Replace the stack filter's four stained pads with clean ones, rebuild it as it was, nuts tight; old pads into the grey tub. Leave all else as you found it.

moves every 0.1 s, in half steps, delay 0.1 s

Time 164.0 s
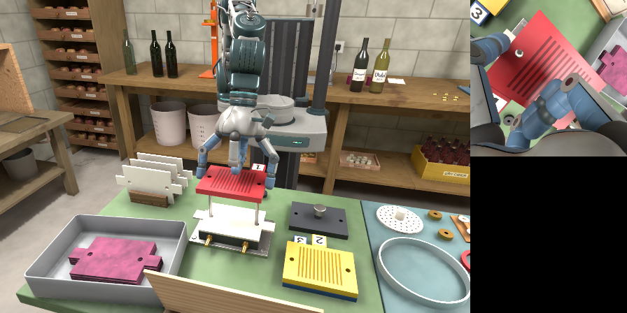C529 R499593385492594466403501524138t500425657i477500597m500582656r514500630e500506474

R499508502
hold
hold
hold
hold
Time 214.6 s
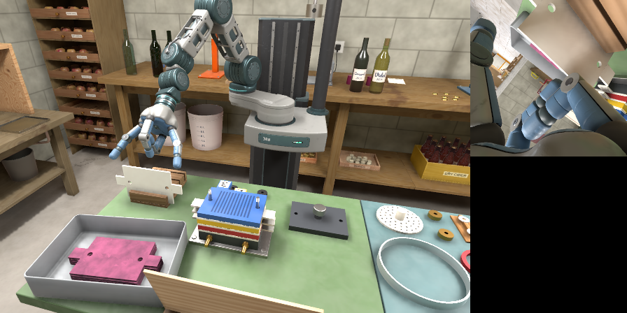C529 R440601415481559422597500476160t500406658i477500597m500591658r514500630e479510507

R500556500
R502530501
R500510500
hold
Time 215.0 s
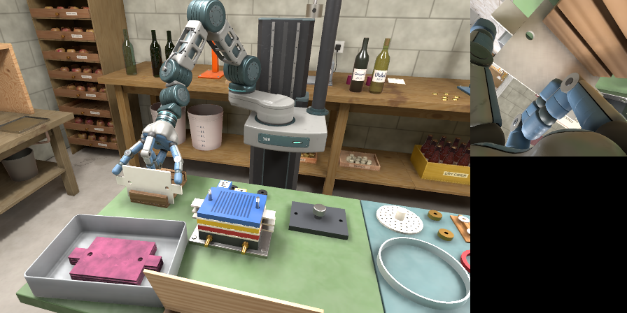C529 R440608415481559421597500476160t500406658i477500597m500591658r514500630e475514503

hold
Rt500504499m500500498
hold
Rt500505499m500499499
Rt500510500m500495500
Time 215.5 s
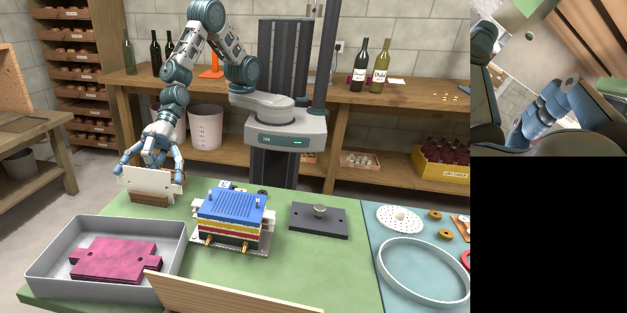C529 R440608415481559422597500476160t500410657i477500597m500591656r514500630e475514503

Rt500510501m500493501
Rm500493501
Rt500503500m500493501
Rm500493500
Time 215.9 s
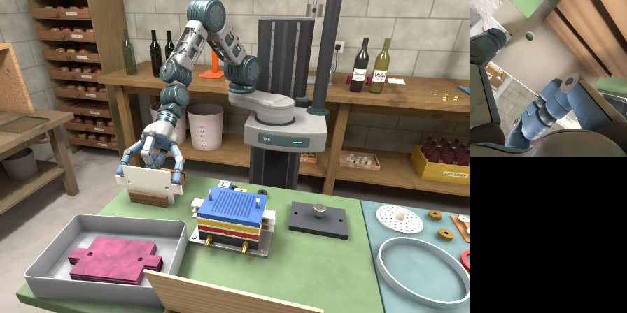C529 R440608415481559422597500476146t500420658i477500597m500585657r514500630e475514503

Rm500494500
Rm500494500
Rm500492500
Rt500502501m500491500
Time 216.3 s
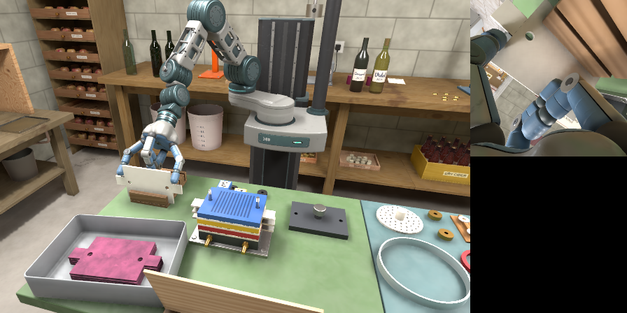C529 R440608415481559422597500476140t500420657i477500597m500579657r514500630e475514503

R500498500t500504501m500490500
R500486500t500506502m500490501
R500470500t500508502m500491502
R500444500e524476528
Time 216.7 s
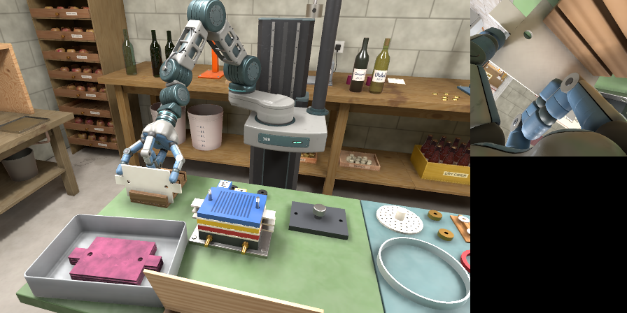C529 R440606415481559422597500476138t500419657i477500597m500576657r514500630e476512505

R501420498500502500500e536468538
R511408496499510489500
R523414491496520473500
R540436484493534452500
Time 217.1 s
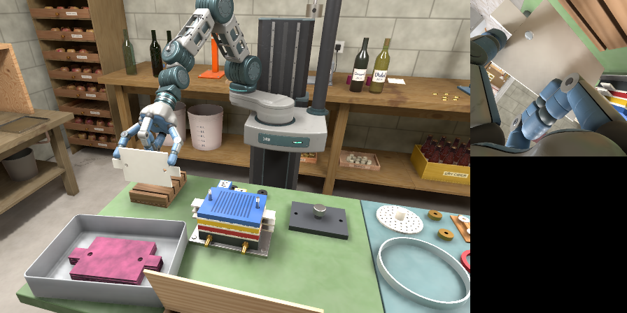C529 R441589414480559422595494471138t500420658i477500597m500577657r514500630e485505512

R552458478491548435500
R560472475492556428500
R561478473490560427500
R560482475490560427500
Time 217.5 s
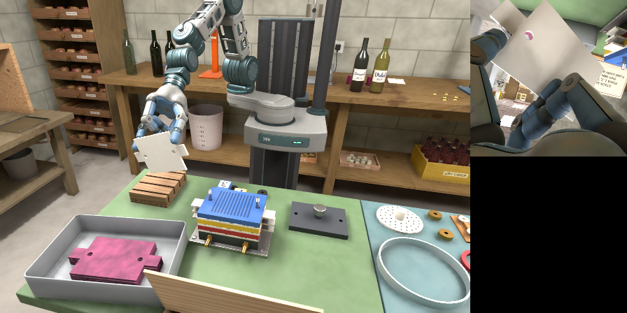C529 R452581410481564425566452443138t500420658i477500597m500577657r514500630e492500513

R560486477492560428500
R562490476492562431500
R563492474492564431500e519502490
R563496474492564431500
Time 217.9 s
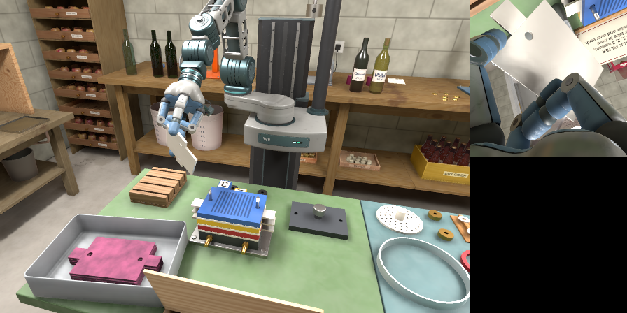C529 R466578405482568429503428430138t500420658i477500597m500577657r514500630e496499511

R562500476492564434500
R563504474491566435500
R564508473491568435500
R566512474493568437500
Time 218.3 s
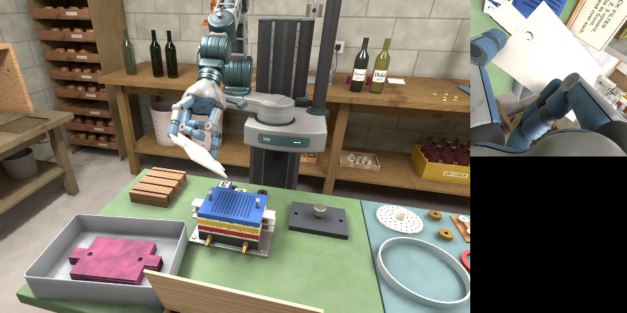C529 R479579399483572433439439450138t500420658i477500597m500577657r514500630e498500507

R563518474494568438500
R564522473494570438500
R565528476495570441500e523518460
R558544478495560449500e520518457
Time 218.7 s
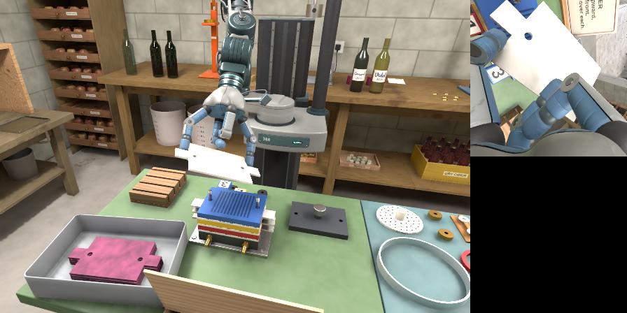C529 R493583394484577438403476494138t500420658i477500597m500577657r514500630e502502498

R544558485496548461500e513516453
R523556491498528477500
R508542496
R502520501
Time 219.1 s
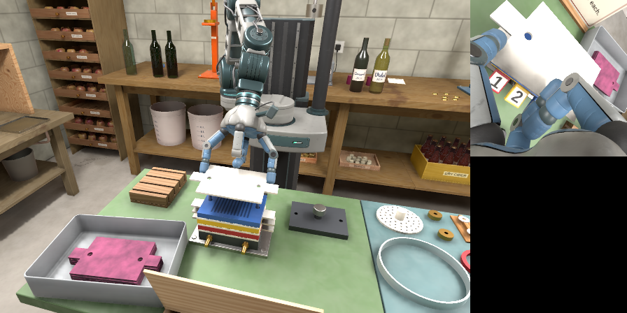C529 R501594391485579441403499524138t500420658i477500597m500577657r514500630e504505490

hold
R500500500498500499500
hold
R500500500
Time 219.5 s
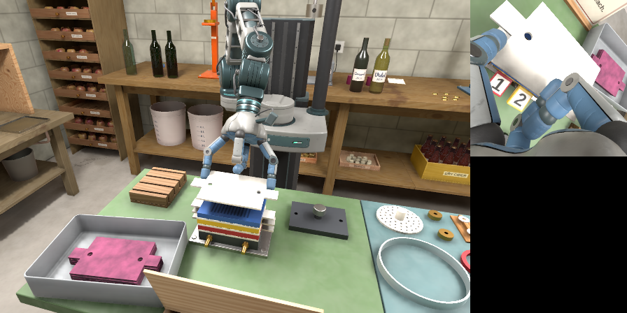C529 R501596391485579440403500524138t500420658i477500597m500577657r514500630e504506490

hold
R499504502
R497508500
R497514500
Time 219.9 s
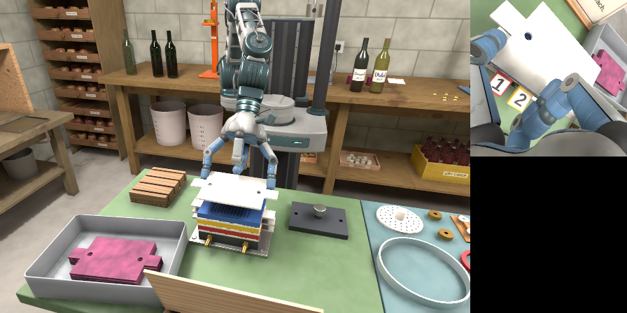C529 R501596391485579440403500524138t500420658i477500597m500577657r514500630e504506490

R500518500
R500520500
R500520500
R500512500
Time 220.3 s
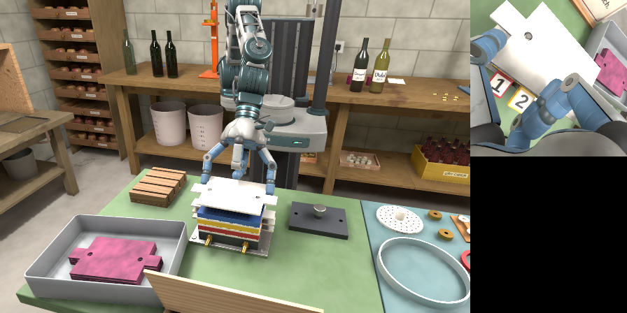C529 R500601391485579440403500524138t500420658i477500597m500577657r514500630e504507488

hold
hold
R499510502
R499520502
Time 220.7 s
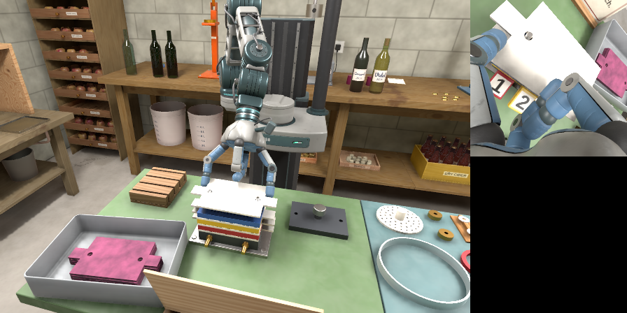C529 R500602391485579440403500524138t500420658i477500597m500577657r514500630e504507487

R500522500
R500516500
R500510500
hold
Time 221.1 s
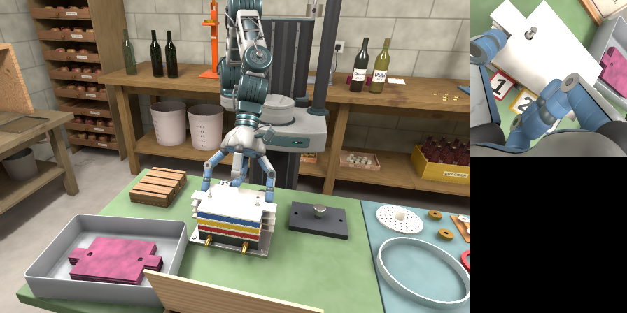C529 R500606391485579440403500524138t500420658i477500597m500577657r514500630e505509485

hold
hold
Rt500488499m500504501
Rt500485497m500507500
Rt500483495m500509499
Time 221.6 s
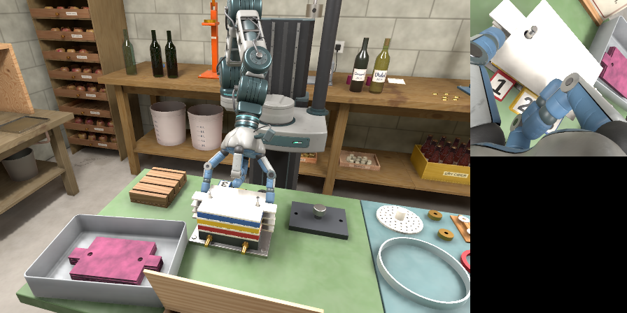C529 R500606391485579440403500524150t500411657i477500597m500580658r514500630e505509485

Rt500485494m500509498
Rt500489496m500507499
Rt500493498m500505499
Rm500505499
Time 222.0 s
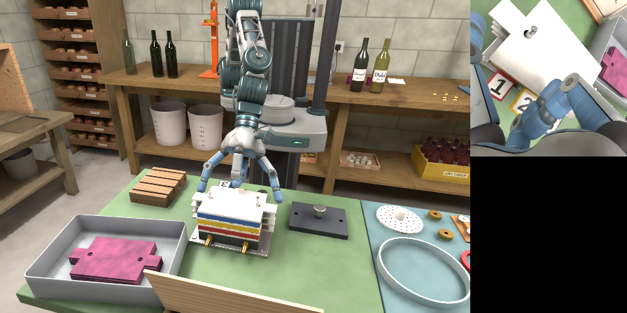C529 R500606391485579440403500524160t500396651i477500597m500588656r514500630e505509485

Rm500505499
hold
Rm500504499
Rm500504499
Rm500504499
R500494500t500516506i512500530m500488503r483500515
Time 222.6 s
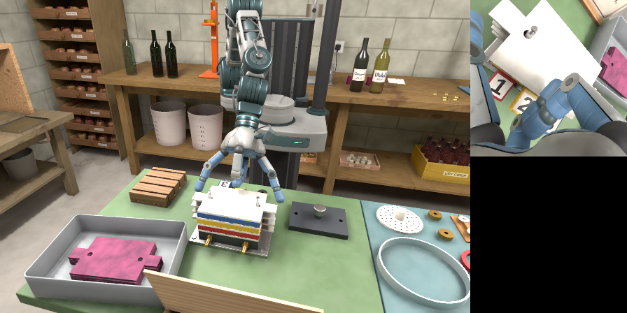C529 R500606391485579440403500524160t500394651i477500597m500596655r514500630e505509485

R500460500t500524506i555500560m500481503r454500527
R503424500503500500500i554500558r457500524
R526410500510500498500t500514501m500487500
R553420502519500495500t500512500m500488500
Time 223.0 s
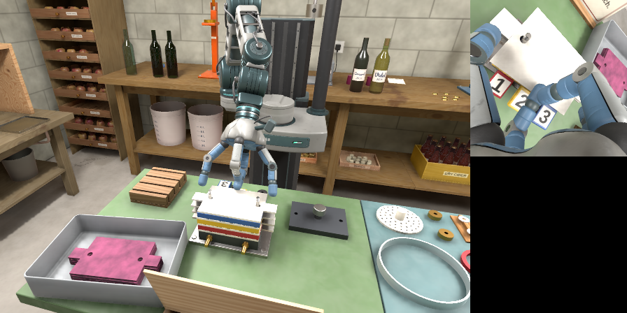C529 R501595391486580441403500524143t500418657i517500651m500580658r475500656e504504490

R583452504528500495500t500512500m500488500
R601486503535500493500t500512500m500488500
R611506504539500491500t500512500m500488500e535522433
R613508505539500491500t500512500m500488500
